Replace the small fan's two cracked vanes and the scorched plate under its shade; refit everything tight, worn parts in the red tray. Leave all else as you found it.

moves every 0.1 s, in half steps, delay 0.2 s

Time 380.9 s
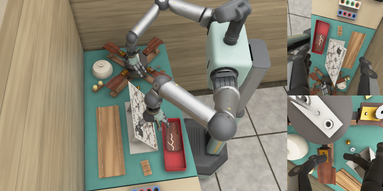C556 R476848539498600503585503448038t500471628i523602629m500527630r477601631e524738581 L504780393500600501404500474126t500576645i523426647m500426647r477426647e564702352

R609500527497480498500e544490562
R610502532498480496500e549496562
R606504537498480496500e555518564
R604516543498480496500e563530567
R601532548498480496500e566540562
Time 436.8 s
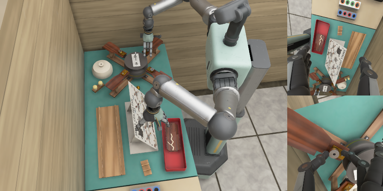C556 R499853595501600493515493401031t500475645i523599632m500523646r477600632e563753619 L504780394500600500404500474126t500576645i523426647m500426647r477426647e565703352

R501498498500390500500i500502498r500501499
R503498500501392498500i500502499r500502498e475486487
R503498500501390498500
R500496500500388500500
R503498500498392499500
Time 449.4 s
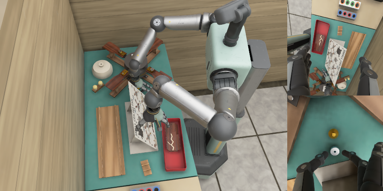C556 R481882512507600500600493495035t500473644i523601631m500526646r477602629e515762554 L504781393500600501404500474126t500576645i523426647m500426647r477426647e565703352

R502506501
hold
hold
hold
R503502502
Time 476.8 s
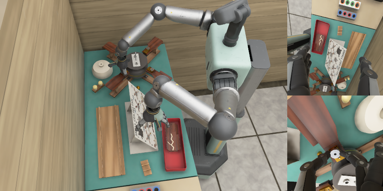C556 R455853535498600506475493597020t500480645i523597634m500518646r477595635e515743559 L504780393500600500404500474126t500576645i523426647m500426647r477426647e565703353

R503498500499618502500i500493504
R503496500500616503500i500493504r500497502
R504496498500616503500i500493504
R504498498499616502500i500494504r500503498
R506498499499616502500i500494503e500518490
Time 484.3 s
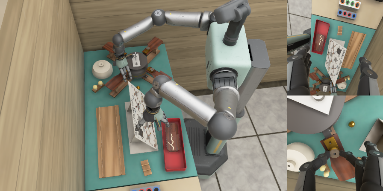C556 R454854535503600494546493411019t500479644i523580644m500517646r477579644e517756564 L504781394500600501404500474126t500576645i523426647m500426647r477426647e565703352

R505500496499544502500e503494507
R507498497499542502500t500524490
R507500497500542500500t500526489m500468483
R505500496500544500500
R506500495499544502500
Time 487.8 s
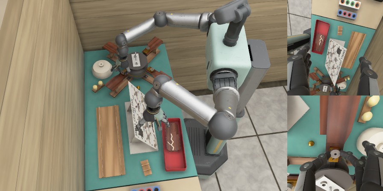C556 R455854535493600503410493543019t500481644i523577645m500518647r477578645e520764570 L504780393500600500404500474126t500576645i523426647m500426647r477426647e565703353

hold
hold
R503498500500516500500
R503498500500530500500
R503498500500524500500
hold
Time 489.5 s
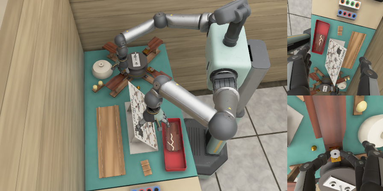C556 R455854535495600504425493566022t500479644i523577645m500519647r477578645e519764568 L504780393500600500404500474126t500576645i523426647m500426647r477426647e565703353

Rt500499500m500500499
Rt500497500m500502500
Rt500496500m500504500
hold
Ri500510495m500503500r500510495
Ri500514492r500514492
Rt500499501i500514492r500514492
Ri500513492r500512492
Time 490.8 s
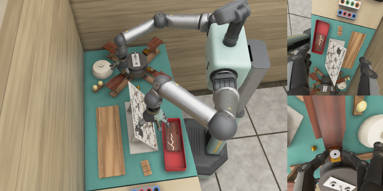C556 R455854535495600504426493567033t500474645i523600631m500524647r477600631e519764568 L504780393500600501404500474126t500576645i523426647m500426647r477426647e565703353

R503460502e496472502
R505444504500496500500t500499500m500501500e497454508
R507430507500482500500t500496500m500504500e499436514
R509424511500468500500e503424520
R514434515500452500500t500496500e506424522 Le495500504
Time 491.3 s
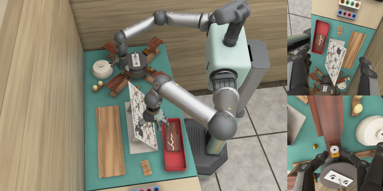C556 R455844535495600504424493564034t500474645i523602630m500525647r477603629e519754571 L504780393500600501404500474126t500576645i523426647m500426647r477426647e565703352

R516454519500438497500e512426521
R516472522500428497500e514428518
R518488523501424498500e514450518
R518496523501424498500e515470521
R516498522498424499500
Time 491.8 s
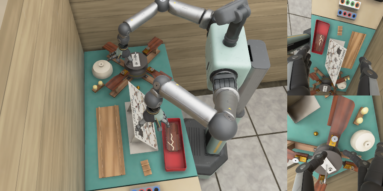C556 R457831539493600501403493522041t500469645i523602630m500528647r477603629e522738577 L504780393500600501404500474126t500576645i523426647m500426647r477426647e565703353

R516498522498422499500
R518500520501422498500
R518498520501424498500
R518500520500422500500
R518500520498422499500
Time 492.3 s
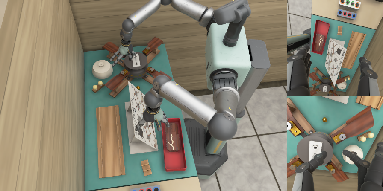C556 R462831545494600496416493446041t500469645i523602630m500528647r477603629e526731584 L504780393500600500404500474126t500576645i523426647m500426647r477426647e565703353

R516498519500424497500
R514498518501432498500
R512498514500444500500e502502504
R509498511500460500500
R507500507500476500500
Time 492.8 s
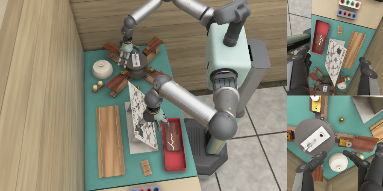C556 R465831549498600493468493405041t500469645i523602630m500528647r477603629e529729586 L504780393500600500404500474126t500576645i523426647m500426647r477426647e565703353

R505498504500490500500
hold
R502498501500500500500
hold
hold
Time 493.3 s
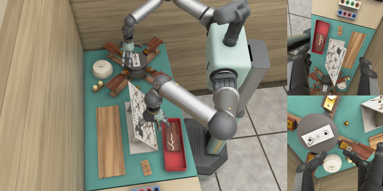C556 R466831551499600493484493402041t500469645i523602630m500528647r477603629e529729587 L504780393500600500404500474126t500576645i523426647m500426647r477426647e565703353

B506501502
B515502505
R498500499 B526504509
B535506512
B543507515
B548508516
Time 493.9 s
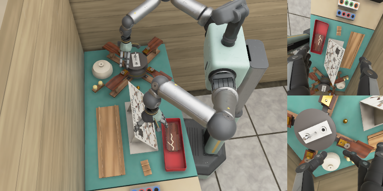C556 R458831547499600493485493401041t500469645i523602630m500528647r477603629e516729583 L499780391500600500404500472126t500576645i523426647m500426647r477426647e558703351

B549508517
B549508517
B544507516
B539506514
B531505511
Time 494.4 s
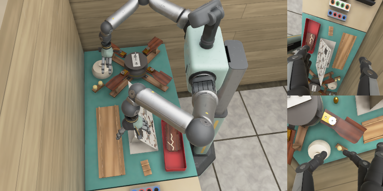C556 R430831536500600493491493401041t500469645i523602630m500528647r477603629e490729577 L479781382500600500406500466126t500576645i523426647m500426647r477426647e543703346

B522503507
B512502504
hold
hold
hold
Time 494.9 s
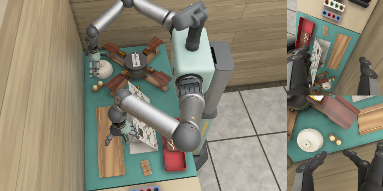C556 R412831528500600493495493400041t500469645i523602630m500528647r477603629e472729572 L467781376500600501407500463126t500576645i523426647m500426647r477426647e534703342

hold
hold
hold
hold
hold
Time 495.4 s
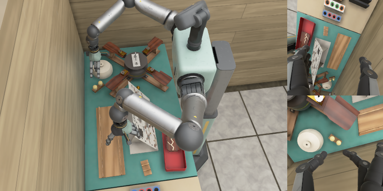C556 R413831528500600493495493400041t500469645i523602630m500528647r477603629e472729571 L468780376500600500407500463126t500576645i523426647m500426647r477426647e533703343

hold
R504500501
R502508501504500501500
R500520500507498500500
R500538500
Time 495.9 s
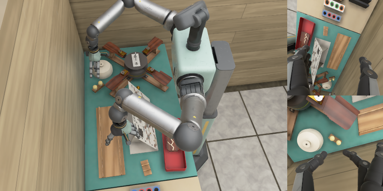C556 R413831528500600493494493400041t500469645i523602630m500528647r477603629e471729571 L468780376500600500407500463126t500576645i523426647m500426647r477426647e533703342

R503556500503500500500
R504574501
R503584502e487566493
R503590502e488572489
R500590503e487564481
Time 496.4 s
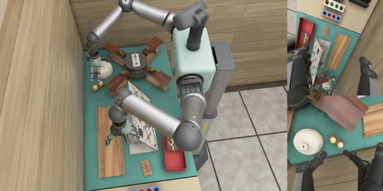C556 R413846528500600497495497400041t500469645i523602630m500528647r477603629e468740567 L468780376500600501407500463126t500576645i523426647m500426647r477426647e533703342

R502580501e491554479
R503566500e492546480
R502542501e496530485
R502524501e498518489
R503512502e499508492
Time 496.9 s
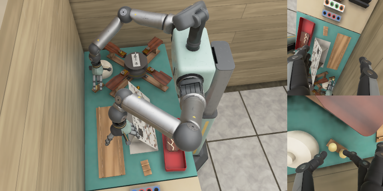C556 R413866528500600497495497400041t500469645i523602630m500528647r477603629e466752564 L468780376500600500407500463126t500576645i523426647m500426647r477426647e533703342

Re499502494
hold
hold
R496512509
R492526514499498502500e499534494
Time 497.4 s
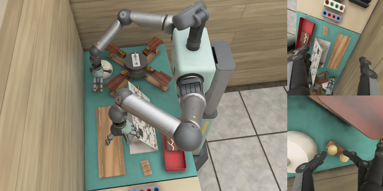C556 R413870528500600497495497400041t500469645i523602630m500528647r477603629e466754563 L468780376500600501407500463126t500576645i523426647m500426647r477426647e533703342

R495534511e500544493
R498532506t500502500m500497500
R502524501t500506500m500494500
R504518501500500500500t500509500
Rt500506500m500494500
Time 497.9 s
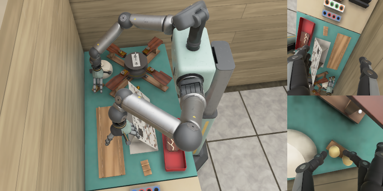C556 R412877530500600496495496400039t500470645i523602630m500527647r477603629e466761561 L468780376500600500407500463126t500576645i523426647m500426647r477426647e533703342

Rt500506500m500494500
Rt500505498m500491497r500499501
Rt500514495i500496504m500478491r500495504
R502500501t500522490i500494505m500467483r500494505
Rt500522491i500494505m500468484r500494505
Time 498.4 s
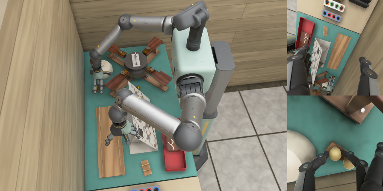C556 R412879530500600496495496400027t500476645i523602630m500521647r477602629e466762561 L468780376500600501407500463126t500576645i523426647m500426647r477426647e533703342

Rt500523491i500494505m500467484r500494505
R503494502t500523491i500494505m500466483r500494505
R503492502t500523490i500493505r500493505
R502490501t500524490m500465482r500493504
R503488500r500494504
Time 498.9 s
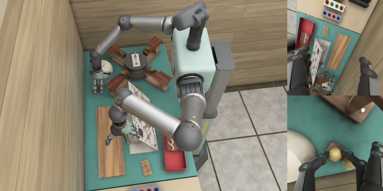C556 R412879530500600496495496400025t500478644i523594636m500520646r477594636e466762561 L468780376500600501407500463126t500576645i523426647m500426647r477426647e533703342

R502486501i500497502r500493504
R502484501i500496502r500493504
R502480501i500497502r500496502
R503476502i500498501r500497501
R505464504i500497501r500497501
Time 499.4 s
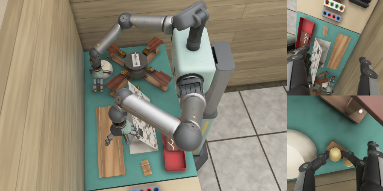C556 R412876530499600496495496400025t500478644i523586642m500520646r477583643e466759562 L468780376500600500407500463126t500576645i523426647m500426647r477426647e533703342

R506448505500502500500i500498501r500497501
R517430510500510500500i500497501r500497501
R532416521500518500500i500497502e518448550
R553412533498526499500e535444567
R571410546498534499500
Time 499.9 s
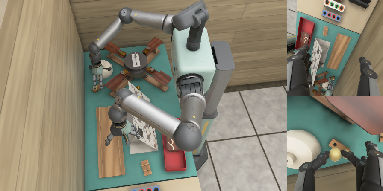C556 R414862532499600497491497401025t500478644i523583643m500520646r477578645e469750571 L468780376500600501407500463126t500576645i523426647m500426647r477426647e533703342

R586412555500544500500
R594414561500550500500i500501499
R599420564498552499500
R599430564500552497500e590470577
R599446564501552498500i500499500e591474565
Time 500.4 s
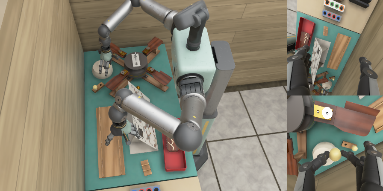C556 R434838545497600497455496411025t500478644i523581644m500520646r477578645e489739597 L468780376500600501407500463126t500576645i523426647m500426647r477426647e533703342

R599464561501552498500e594494561
R599482561500552497500i500497501e598516556
R596492562498552499500
R588502556498548499500
R577510548501540498500
